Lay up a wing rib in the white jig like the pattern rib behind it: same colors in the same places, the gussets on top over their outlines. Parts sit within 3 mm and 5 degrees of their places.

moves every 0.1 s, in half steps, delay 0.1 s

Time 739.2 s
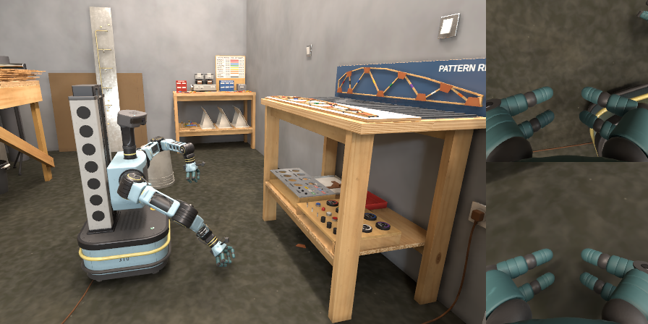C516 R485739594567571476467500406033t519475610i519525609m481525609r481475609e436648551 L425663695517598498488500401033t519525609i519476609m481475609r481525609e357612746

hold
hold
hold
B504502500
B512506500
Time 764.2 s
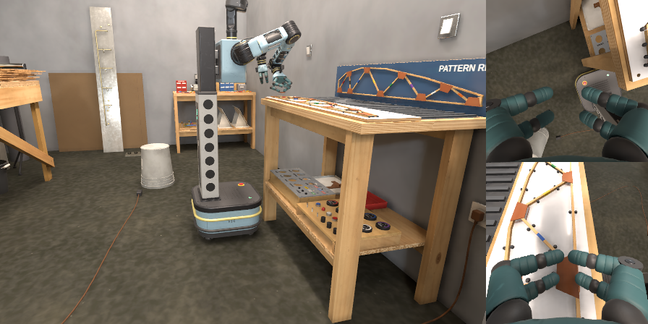C516 R560522708517571431403500477004t519489607i519509605m481518609r481482609e562445680 L539515794517598498489500401033t519525609i519476609m481475609r481525609e473468845

hold
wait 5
R498500496
R497500495
hold
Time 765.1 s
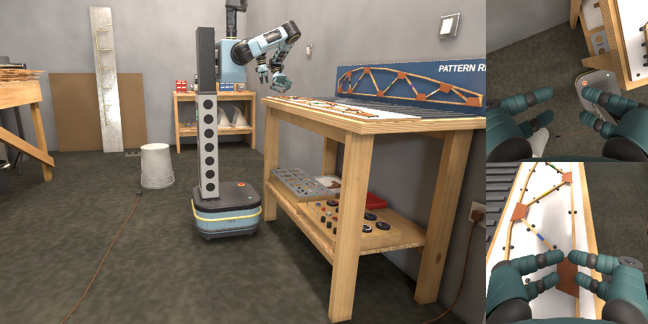C516 R560522708517571431403500477004t519489607i519509605m481518609r481482609e562445680 L539515793517598498489500401033t519525609i519476609m481475609r481525609e473468845

hold
hold
R494512494
R494524492
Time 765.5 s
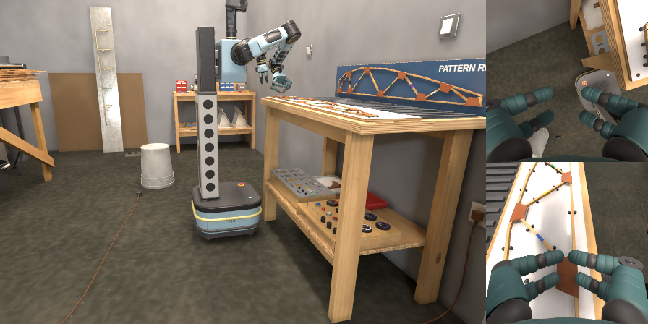C516 R560522708517571431403500477004t519489607i519509605m481518609r481482609e563445680 L539515793517598498489500401033t519525609i519476609m481475609r481525609e473468845

R495534491
R496536493
R498528496
R499518498
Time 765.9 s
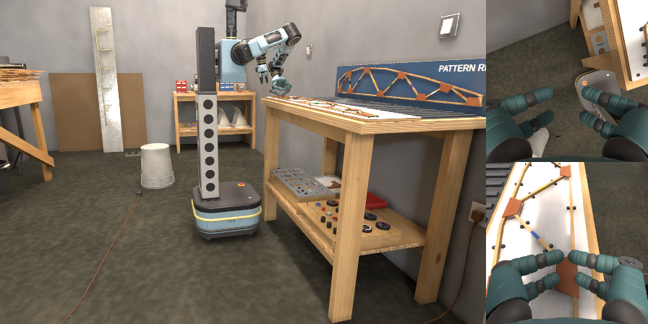C516 R559527707517570431403500477004t519489607i519509605m481518609r481482609e563448681 L539515793517598498489500401033t519525609i519476609m481475609r481525609e473468845

R499510498
hold
R498502496
hold
